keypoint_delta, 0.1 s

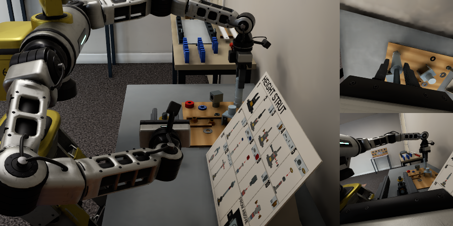R -14 464 886, -2 0 100, 100 0 2, 37. L 244 568 1317, 0 100 -1, 2 -1 -100, 39. Base. Camera 669, 0 46 89, 100 0 0

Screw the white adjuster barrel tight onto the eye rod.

L499500500499500540501500462 B500500500
